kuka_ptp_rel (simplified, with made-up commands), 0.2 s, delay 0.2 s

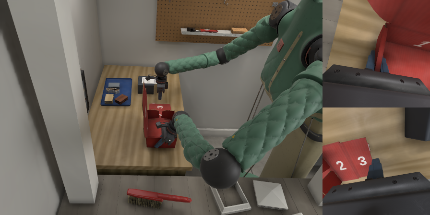R joints 22 41 -37 104 45 -96 34, 670 -295 823, 0 0 -100, 5 -100 0, 0. L joints 64 37 -108 110 22 -70 99, 666 99 803, 52 3 -85, 6 -100 0, 10. Torso joints 846. Base. Camera 663 1015 1771, 0 -79 -62, -100 -4 6

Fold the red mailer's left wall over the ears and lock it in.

R: PTP_REL {A1 -0.04, A2 -0.02, A3 -0.03, A4 -0.09, A5 -0.05, A6 0.11, A7 -0.03}
R: GRIP(3.2)
L: PTP_REL {A1 1.32, A2 0.25, A3 0.13, A4 0.86, A5 3.70, A6 0.03, A7 -1.23}
L: GRIP(8.1)
SET_torso({t1 1.2})
